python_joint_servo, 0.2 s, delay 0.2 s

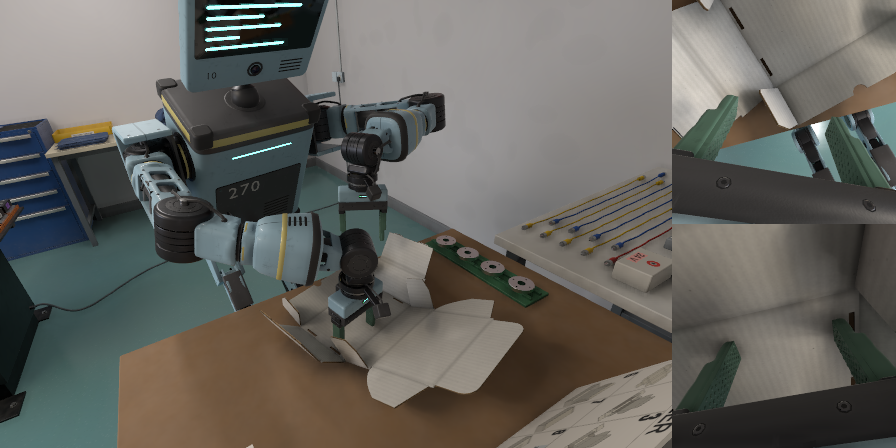R joints 112 10 -103 68 -86 78 -127, 554 -44 15, -10 -1 -100, 9 -100 0, 84. L joints 124 34 -95 117 92 -81 45, 433 93 148, 5 -10 -99, -61 -79 5, 80. Torso joints 390. Base. Camera 1008 -389 575, -72 51 -46, 61 79 -9
right.servo_j([1.960, 0.173, -1.797, 1.190, -1.493, 1.368, -2.225])
right.gripper.move(0.084)
left.servo_j([2.169, 0.595, -1.654, 2.045, 1.608, -1.406, 0.790])
left.gripper.move(0.080)
torso.move(0.390)
base.move(0.000, 0.000, 0.000)

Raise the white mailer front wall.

right.servo_j([1.935, 0.162, -1.807, 1.162, -1.497, 1.354, -2.237])
left.servo_j([2.122, 0.449, -1.715, 2.072, 1.499, -1.410, 0.493])
